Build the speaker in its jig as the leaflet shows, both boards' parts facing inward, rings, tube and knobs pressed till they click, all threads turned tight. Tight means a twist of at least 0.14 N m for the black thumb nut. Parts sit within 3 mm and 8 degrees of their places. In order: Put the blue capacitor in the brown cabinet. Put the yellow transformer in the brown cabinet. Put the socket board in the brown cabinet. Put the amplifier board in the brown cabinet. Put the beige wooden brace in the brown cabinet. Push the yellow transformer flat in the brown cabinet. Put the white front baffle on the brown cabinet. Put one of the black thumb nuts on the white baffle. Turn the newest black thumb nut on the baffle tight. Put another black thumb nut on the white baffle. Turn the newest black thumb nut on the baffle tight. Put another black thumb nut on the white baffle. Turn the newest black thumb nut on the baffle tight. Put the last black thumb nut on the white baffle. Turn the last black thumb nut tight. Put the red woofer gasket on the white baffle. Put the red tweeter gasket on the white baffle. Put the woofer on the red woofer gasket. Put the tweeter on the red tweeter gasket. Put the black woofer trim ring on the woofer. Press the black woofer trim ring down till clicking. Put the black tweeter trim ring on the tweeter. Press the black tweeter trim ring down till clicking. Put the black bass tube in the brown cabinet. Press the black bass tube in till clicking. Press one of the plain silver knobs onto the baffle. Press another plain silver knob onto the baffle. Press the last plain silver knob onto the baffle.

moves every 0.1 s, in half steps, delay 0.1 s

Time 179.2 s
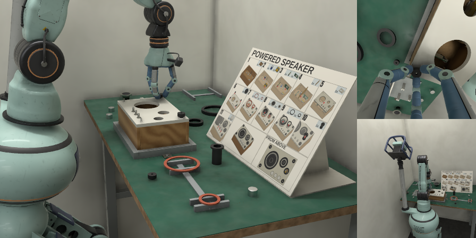C518 R485585587500600500400500490018t500483647i515508646m485509647e431461558

R501500498500614500500t500511494i488494493m513491492
R501498498500620500500t500514493i484492490m516489490
R500498500500620500500t500515492i482491489m518487488
R500498500500620500500i481491488
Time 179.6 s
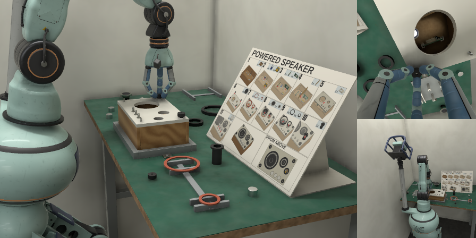C518 R485586587500600500421500562015t500485646i514507645m486509646e431461558

R500498500500618500500t500515492m518486487
R502498501500618500500
R502498501498620499500
R502498501500618500500
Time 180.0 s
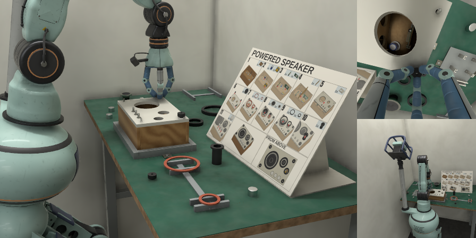C518 R485586587500600500510500599015t500485646i514506645m487509645e431461558

R500498500500620500500
R500498500500620500500i480494489m517485488
R500498500500620500500
R501498498500618500500
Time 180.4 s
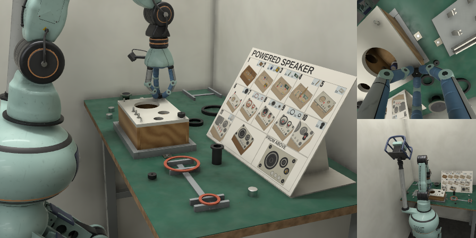C518 R485586587500600500584500554015t500485646i514506645m487509645e431461558

R501498498500620500500
R501498498500618500500
R501498498500620500500
R501498498500618500500
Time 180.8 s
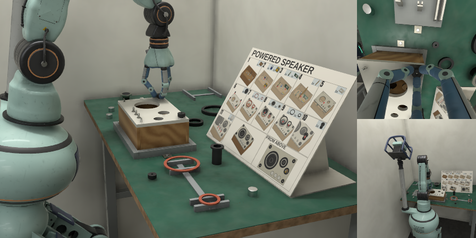C518 R485586587500600500595500467015t500485646i514506645m487509645e432461558

R501498498500618500500
R498498499500620500500i479495489m516484488
R498498499500620500500
R501498498500618500500t500513493i481500491m511483490
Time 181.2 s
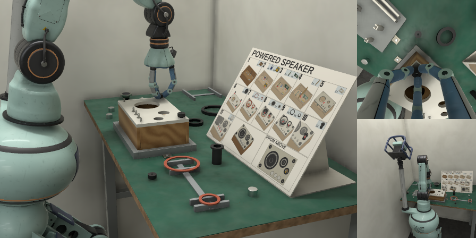C518 R485586587500600500544500410015t500485646i515504645m488510645e432461558

R501498498498620499500t500514493i478500490m512481489
R498498499498614499500t501515492i477501489m512479488
R498498499500588500500i476502489m512478488
R499498497500558500500t501515492i476503489m510476488
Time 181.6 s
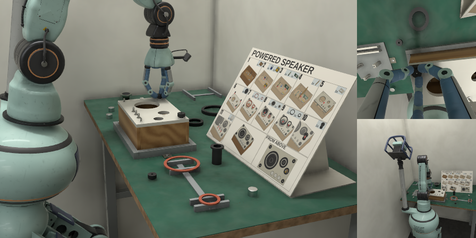C518 R485586587500600500463500407015t500485646i516503645m490513645e432461558

R498498499500544500500
R499500502500480500500t501517491i482499491m509473487
hold
Rt501517491i485500493
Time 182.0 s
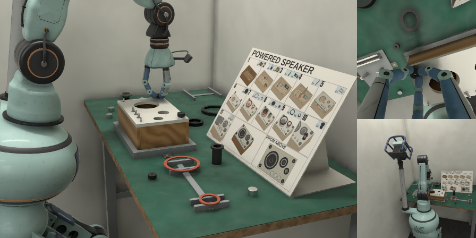C518 R486586587500600500456500410013t500484646i509507644m488512645e432461558

R497500503
hold
R497500503500514500500
R497500503500540500500
R497500503500544500500
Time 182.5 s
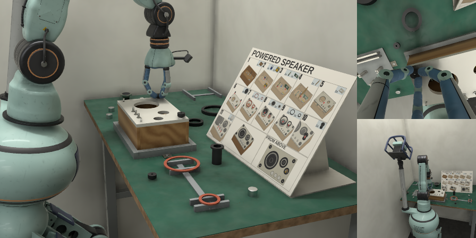C518 R486586586500600500449500414013t500484646i509507644m488512646e432461558

R497500503500524500500
R499500502500490500500t501518490i485501493
Rt501517491m510473487
R499500502
